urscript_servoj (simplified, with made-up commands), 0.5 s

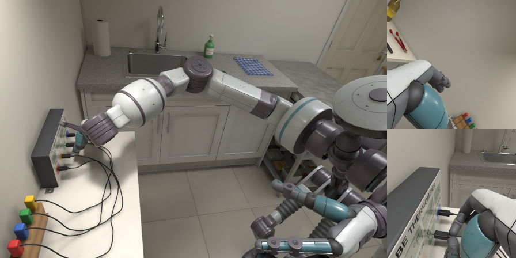R joints -32 133 58 73 65 -94 151, 906 -584 951, 42 -24 -88, -48 -88 1, 0, tips 24 45 134, 27 68 137, 9 53 89. L joints 98 36 -22 135 41 -89 122, 685 85 1252, 51 -84 -21, -85 -53 5, 119, tips 21 14 152, 30 -130 154, 6 -130 154. Torso joints 285. Base. Camera 987 186 1612, -51 -62 -60, -83 54 14
right: servoj([-0.5662, 2.3279, 1.0062, 1.2671, 1.1394, -1.6413, 2.6332])
right: rq_move(255)
right: set_thumb([0.024, 0.045, 0.134])
right: set_index([0.027, 0.068, 0.137])
right: set_middle([0.009, 0.053, 0.089])
left: servoj([1.7035, 0.6280, -0.3828, 2.3545, 0.7161, -1.5566, 2.1363])
left: rq_move(0)
left: set_thumb([0.021, 0.014, 0.152])
left: set_index([0.030, -0.130, 0.154])
left: set_middle([0.006, -0.130, 0.154])
set_torso([0.285])
set_base([0.000, 0.000, 0.0000])

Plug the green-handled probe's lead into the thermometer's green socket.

right: servoj([-0.5873, 2.3590, 1.0079, 1.1968, 1.1475, -1.6167, 2.6030])
right: set_thumb([0.028, 0.066, 0.121])
right: set_index([0.032, 0.046, 0.123])
right: set_middle([0.009, 0.054, 0.081])
left: servoj([1.7028, 0.6262, -0.3863, 2.3502, 0.7132, -1.5543, 2.1347])
set_base([0.000, 0.000, -0.0002])
